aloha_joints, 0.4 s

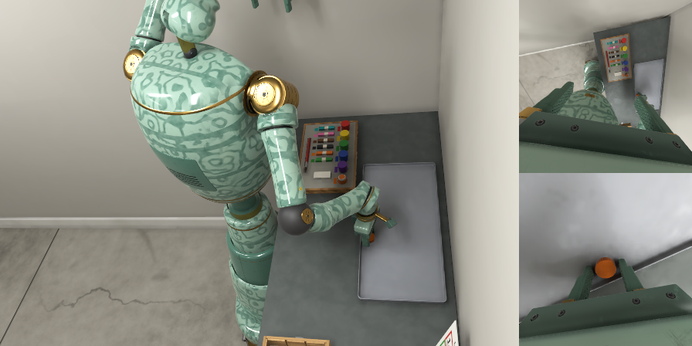R joints -48 24 20 104 56 -74 91, 68 -445 17, 0 1 -100, -99 -12 0, 47. L joints 134 2 -95 78 -87 118 -143, 345 -48 637, 0 0 -100, 0 -100 0, 110. Torso joints 522. Base. Camera -741 -917 1390, 48 51 -72, 53 -82 -23
[2.347, 0.037, -1.654, 1.365, -1.518, 2.064, -2.502, 1.00, -0.837, 0.416, 0.342, 1.823, 0.974, -1.295, 1.580, 0.43, 0.522, 0.000, 0.000, 0.000]

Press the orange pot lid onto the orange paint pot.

[2.347, 0.037, -1.654, 1.364, -1.518, 2.064, -2.502, 1.00, -0.835, 0.416, 0.342, 1.820, 0.974, -1.294, 1.579, 0.21, 0.522, 0.000, 0.000, 0.000]
